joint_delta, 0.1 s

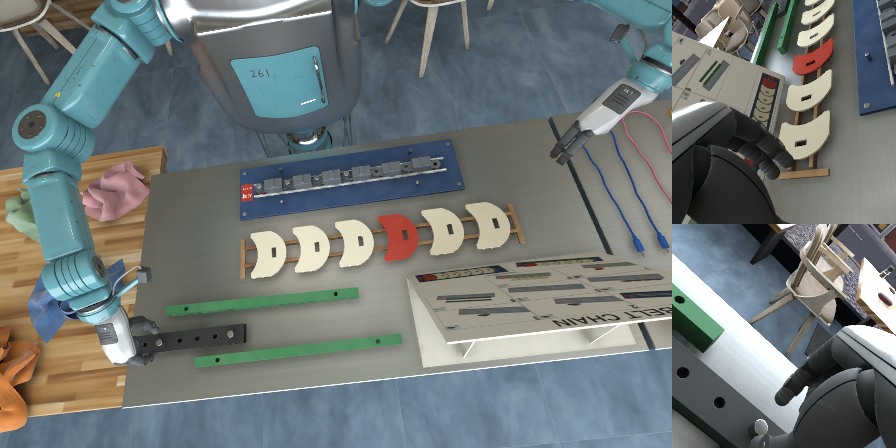R joints 88 41 -85 61 69 -50 26, 689 -332 55, -1 0 -100, 100 0 -1, 19, tips 16 23 125, 15 71 125, 6 44 74. L joints 61 86 -44 67 120 -86 -74, 415 572 154, 0 0 -100, -58 81 0, 56, tips 15 -11 124, 21 -82 126, 4 -83 125. Torso joints 279. Base. Camera 755 119 736, -38 -5 -93, 11 99 -10

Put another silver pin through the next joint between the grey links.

R494496501489498510495499t500499499i500499500m500500500 L500500500500500500500501t500500500i500500500m500500500
